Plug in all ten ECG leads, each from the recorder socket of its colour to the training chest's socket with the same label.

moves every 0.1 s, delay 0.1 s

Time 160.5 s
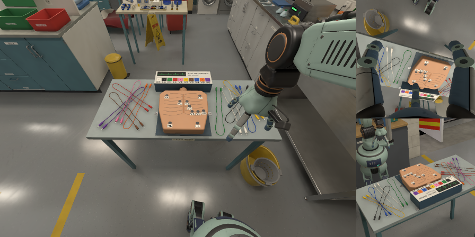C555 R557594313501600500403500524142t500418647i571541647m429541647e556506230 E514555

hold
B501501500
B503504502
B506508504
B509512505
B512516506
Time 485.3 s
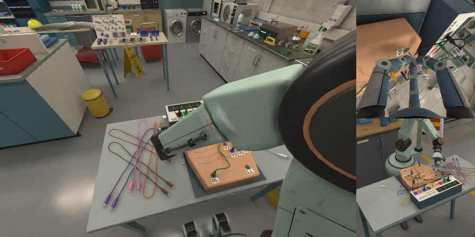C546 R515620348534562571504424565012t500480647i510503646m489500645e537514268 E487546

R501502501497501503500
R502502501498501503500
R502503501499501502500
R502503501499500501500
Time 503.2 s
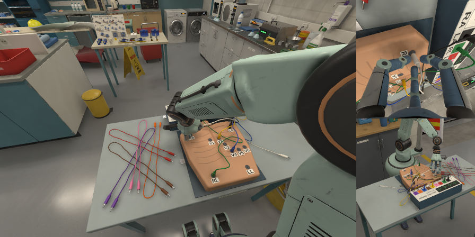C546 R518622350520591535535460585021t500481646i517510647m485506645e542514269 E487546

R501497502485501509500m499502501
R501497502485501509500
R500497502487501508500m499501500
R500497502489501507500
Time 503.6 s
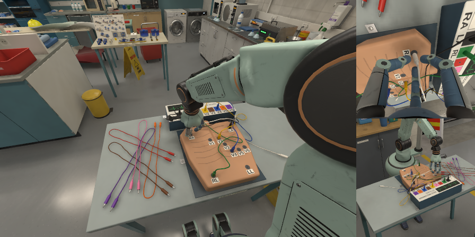C546 R518621350508599514540484590023t500480646i517510646m484509646e543515273 E487546

R501498501492501505500
R501499500495500503500
R500500500
R500500500499500500500
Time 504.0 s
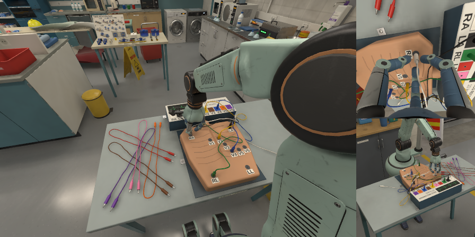C546 R518620351500600501542499591024t500480646i517510646m483509646e543517277 E487546

hold
hold
R501500502t500504500i496498500m504498500
R502500503500500499500
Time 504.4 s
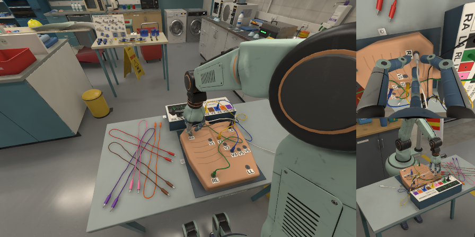C546 R518620351500600500542500591024t500480646i517510646m483509646e543517277 E487546

Rt500504500i496498500
Rt500504500i496498500m504498500
Rt500504500i496498500m504498500
Rt500504500i496498500m504498500
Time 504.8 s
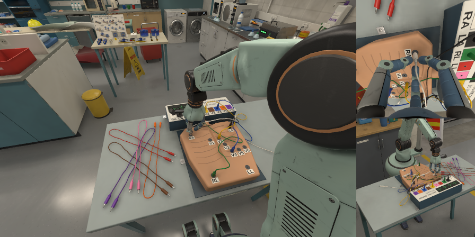C546 R519620351501600500542500591014t500485646i513508647m487507646e543517278 E487546

R499501499t500504500i496497500m504498500
R498501499t500504500i495497500m504498500
R498500499t500499500i500500499m504498500
R498501498t500499500m505498500
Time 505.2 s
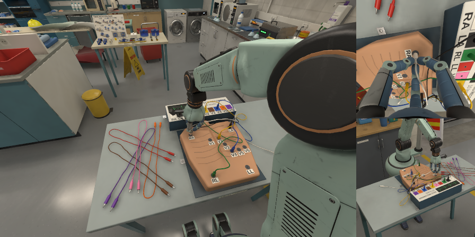C546 R518620351501600500542499591006t500489647i510506647m491505647e543517278 E487546

Ri501500499m505498500
R499501499m505497500
R500504500t500505498i495497498m505497497
R500508500t500507497i492495496m507496495
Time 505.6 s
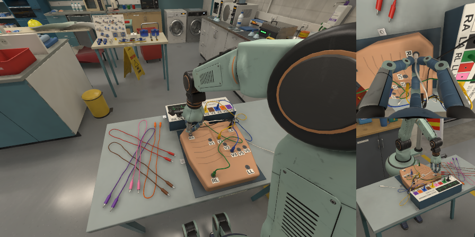C546 R518620351501600500542499591004t500488647i511506647m495503647e543517278 E487546

R500511500
R500514500
R500515500
R499515499
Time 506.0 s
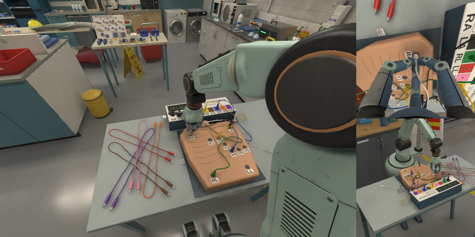C546 R518622351500600501542499591001t500490646i509507646m496502646e542518279 E487546

R499514500
hold
hold
R499507500
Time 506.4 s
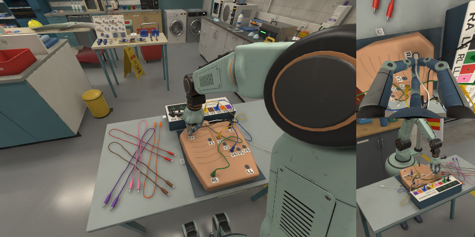C546 R518623351500600501542499591002t500490646i509507645m495503646e542518279 E487546

R499503500
R499500500
R499498500
hold
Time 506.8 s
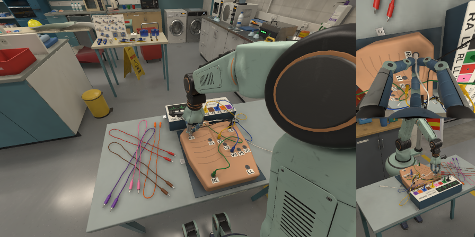C546 R518622351501600500542499591001t500490646i508507646m496502646e542518279 E487546

Ri493494497m507496496
R499499500t500506497i492494495m508496495
Rt500507496i491493494m509495494
hold
Rt500504498i495495496m504498496
Rt500497500i502499499m495503500
Rt500492501i507502501m489507501
Rt500492501i508502501m488507502
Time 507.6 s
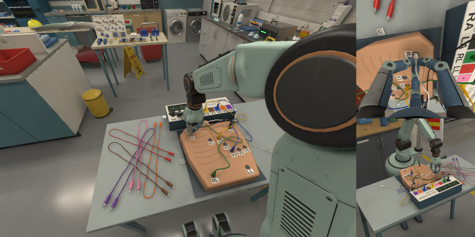C546 R518622351501600500542499591004t500488646i509507646m494503645e542518278 E487546

Rm492505501
Rt500498500i503501500
hold
hold
R500497500
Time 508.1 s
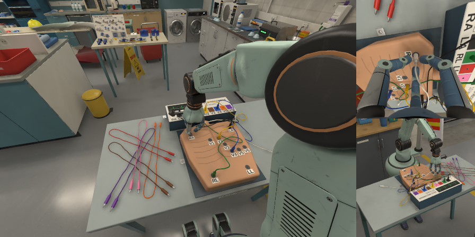C546 R518622351501600500542499591021t500482647i516509647m484509646e542518278 E487546

R501492500
R505483499
R511477499499499500500
R522475497498495501500
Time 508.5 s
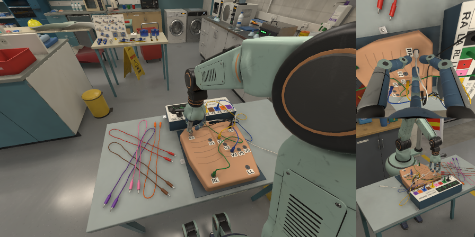C546 R520617350501600500542500591021t500482647i516509647m484509646e543517277 E487546

R533478496496491502500
R538484495494487502500
R538491496492484502500
R537495496492483502500
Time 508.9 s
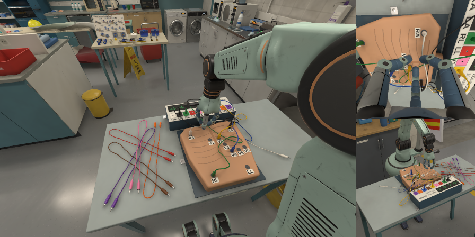C546 R534608348498600493527507596021t500482647i516509647m484509646e547515273 E487546

R538498496492483501500
R538499495492483500500
R537501495491483500500
R537502496491483499500
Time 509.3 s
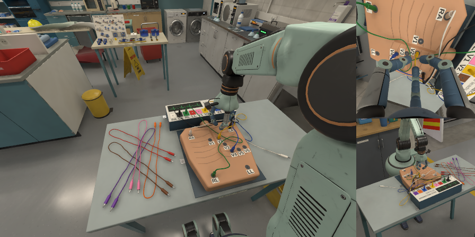C546 R550607346500598481502519598021t500482647i516509647m484509646e550516276 E487546

R537503496492483499500
R537503495492483498500
R537504495492483497500
R537506495492483497500
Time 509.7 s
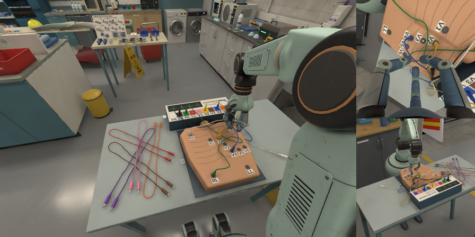C546 R567608344508595469478532592021t500482647i516509647m484509646e553518282 E487546

R537507495492483497500
R537507495493483496500
R536508495493483496500
R535509495493483495500
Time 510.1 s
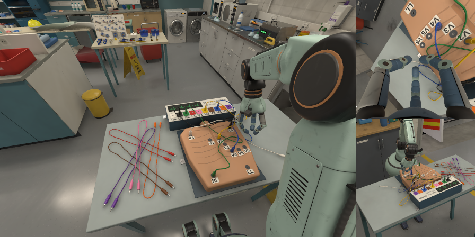C546 R583611341520590462457543580021t500482647i516509647m484509646e556521286 E487546

R535510495494483494500
R535511495494483494500
R535512494494483494500
R534514495494483494500
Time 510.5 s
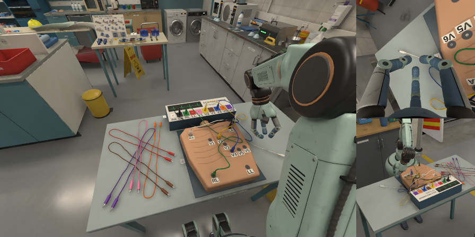C546 R599615339537584461443554562021t500482647i516509647m484509646e558523289 E487546

R533517495495483493500
R531520495496483493500
R529522494496483493500
R523524495497484493500
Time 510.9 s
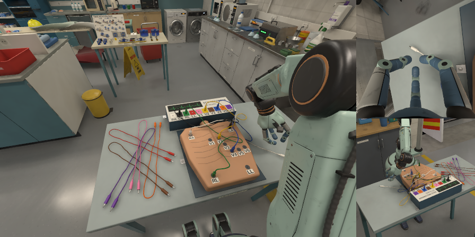C546 R614623337553577466435564542021t500482647i516509647m484509646e560524291 E487546

R515525497498486494500
R508522498498490495500
R503518499499494497500
R501513500500497499500
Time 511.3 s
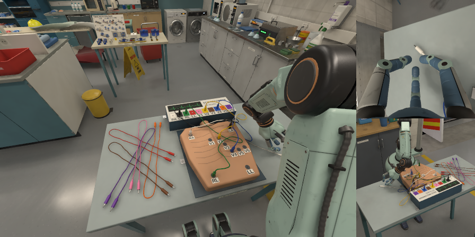C546 R620632336565571473434570527021t500482647i516509647m484509646e561526294 E487546

R501507500
hold
hold
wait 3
R507501494500501500500
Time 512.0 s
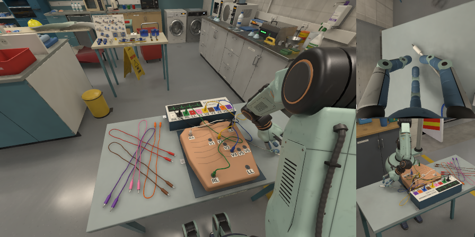C546 R621635336566571474434570526021t500482647i516509647m484509646e561528295 E487546

R513503488500502499500
R514509488500503499500
R511516491
R508517495
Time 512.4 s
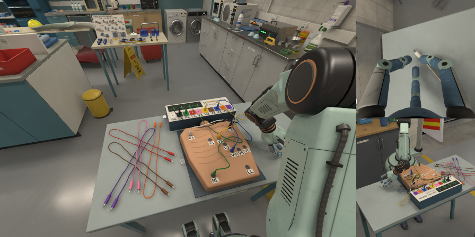C546 R625637332565570473435571528021t500482647i516509647m484509646e563528296 E487546

R504513498500501500500
R501508498
hold
Ri500502501m500502501
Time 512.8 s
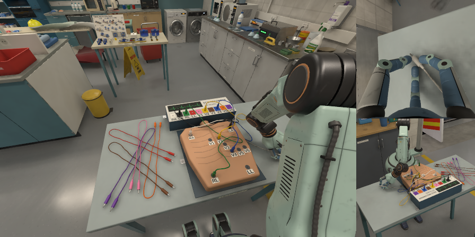C546 R627642331565570472436571529019t500482647i516507646m484507646e565531299 E487546

Ri500503501m500503501
Ri494498500m506499500
Ri491497497m510498497
Rm508498497
Ri495500498m505501499
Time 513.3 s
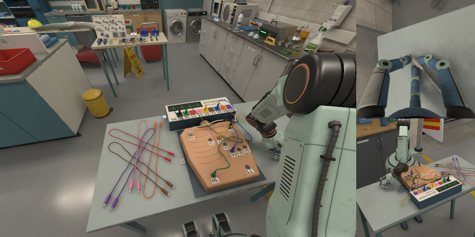C546 R627643331565570472436571529014t500482647i512505646m488505646e565531299 E487546

Ri495501499
Rm504502500
hold
hold
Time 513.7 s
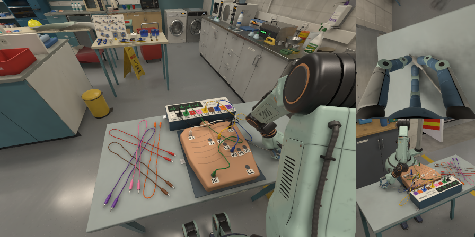C546 R627643331565570472436571529013t500482647i512505646m488505646e565531299 E487546

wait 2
R500496500
R500492500
R500493500m505500498
Rm505499498
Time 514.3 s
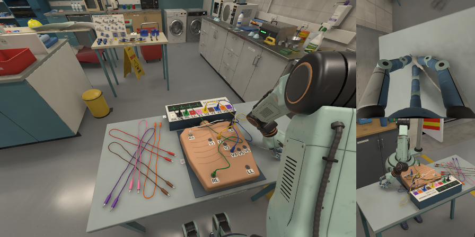C546 R627640331565571472436571529014t500482647i511506646m488507647e565530298 E487546

hold
hold
Ri484491491m517490490
Ri483491490m518490489
Ri484493491m517492490
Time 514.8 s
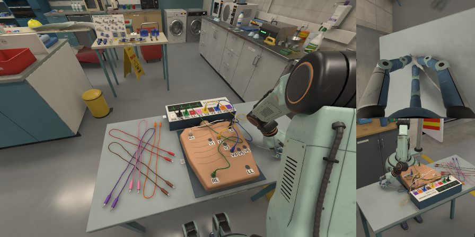C546 R627640331565570472436571529013t500482647i511505646m489505646e565529297 E487546

Ri485499493m516498492
Ri485500494m515500493
hold
hold
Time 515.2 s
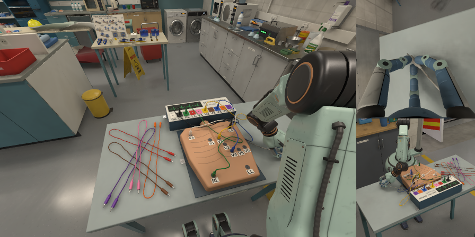C546 R627640331565570472436571529011t500482647i511500645m489501645e565529297 E487546

hold
hold
R501494504
R501488509500501501500
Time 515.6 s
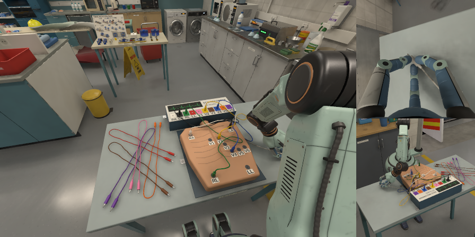C546 R627640331565570472436571529011t500482647i511501645m489502645e565529297 E487546

R501485514501505503500
R501484519502509505500
R500482524504513506500
R498481528505515507500
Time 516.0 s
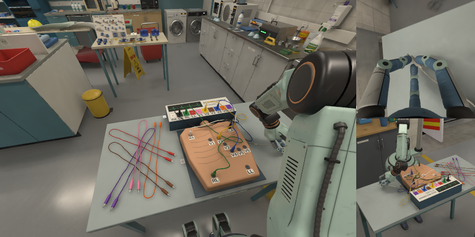C546 R627634336560574468435568535011t500482647i511501645m489502645e565529297 E487546

R496480529505516507500
R494480529505516507500
R492481528506516506500
R489482527506516506500
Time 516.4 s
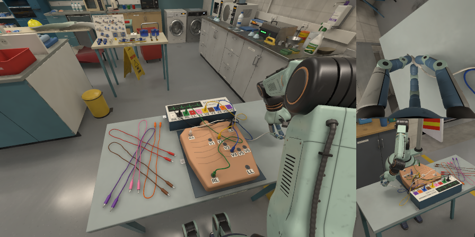C546 R625626348543582462439558554011t500482647i511501646m489502645e569534302 E487546

R486481527506516505500
R485482525506516505500
R481483523506516504500
R479484521506516503500
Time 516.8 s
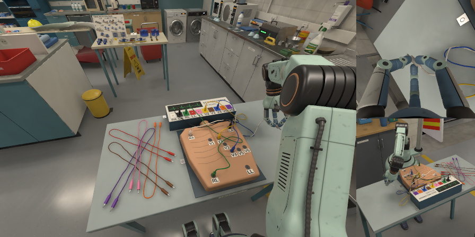C546 R619618360527588461450547573011t500482647i511501646m489502645e572539306 E487546

R477485520506516503500
R474485518506517503500
R472487515505517502500
R471488513505516502500
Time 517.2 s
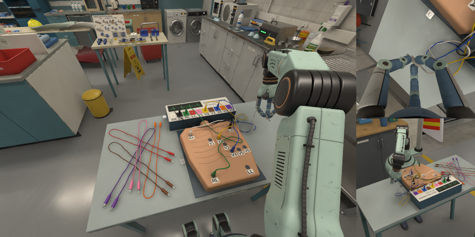C546 R608611368514592464468539587011t500482647i511501646m489502645e571543309 E487546

R470489511504516502500
R468489510504516501500
R468491508504516500500
R467492506503516501500
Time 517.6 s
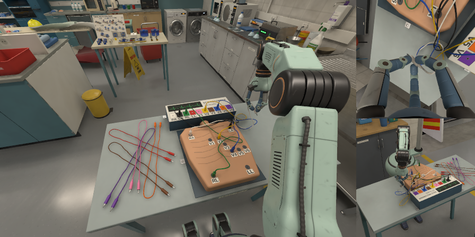C546 R595606374504595468490532594011t500482647i511501646m489502645e568543310 E487546

R467493505502516501500
R467494505501516500500
R466494503501517500500
R465495502501517501500
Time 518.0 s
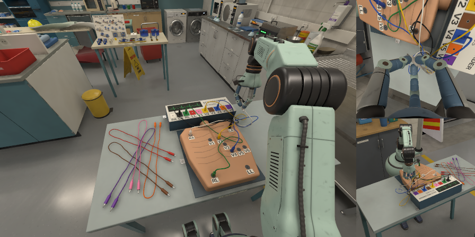C546 R580603376497596472513529595011t500482647i511501646m489502645e564541309 E487546

R466495501500516501500
R465496501499516501500
R466497500498516501500
R466497500498516501500
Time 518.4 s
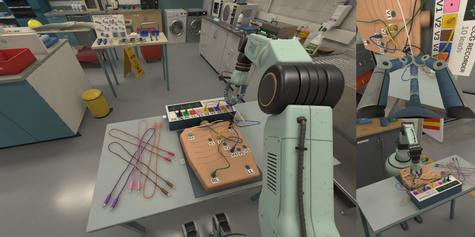C546 R565601377489596474536529589011t500482647i511501646m489502645e559538308 E487546

R466497499498516502500
R466498498497517502500
R466499498497517503500
R466499498497516503500
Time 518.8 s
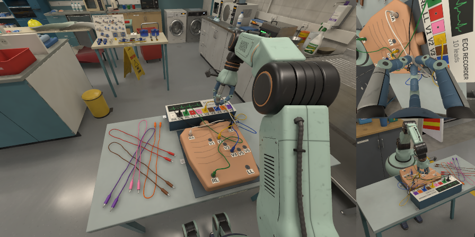C546 R549600376481595474556532576011t500482647i511501646m489502645e555537306 E487546

R466499497496516504500
R465499497496516505500
R465499497497516505500
R466500497497516505500
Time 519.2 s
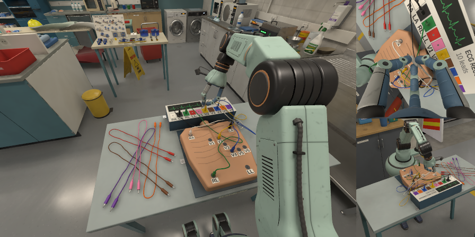C546 R534600375470592475571539558011t500482647i511501646m489502645e552535304 E487546

R466501496496516506500
R467500496496516507500
R467500496497517507500
R467501495498516508500
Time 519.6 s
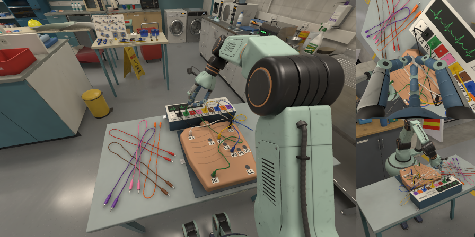C546 R518600374456588479579548538011t500482647i511501646m489502645e549532301 E487546

R466501495498516508500
R466502495498516508500
R469502495498515508500
R472501496499514508500
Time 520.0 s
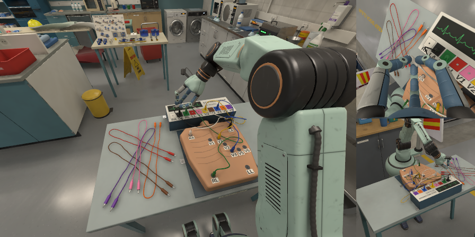C546 R503600372443581488580558516011t500482647i511501646m489502645e547528296 E487546

R475502496500513507500
R476502496500511506500
R479502497500510506500
R482501498500509505500
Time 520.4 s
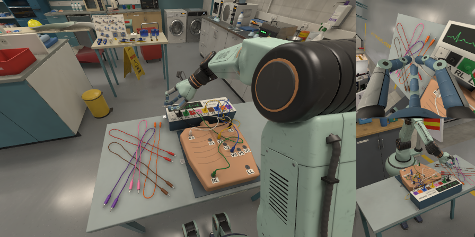C546 R491601370433575499575567501011t500482647i511501646m489502645e545524290 E487546

R484501497501506503500
R485501497501503502500
R491501499
hold
